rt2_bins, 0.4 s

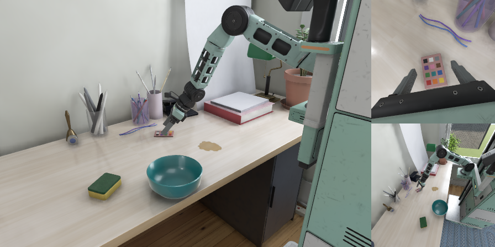R 801 158 34, 40 46 -79, 76 -65 0, 86. Camera -119 783 549, 71 -58 -41, -63 -77 0

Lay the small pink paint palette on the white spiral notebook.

0 127 128 128 128 128 128 56
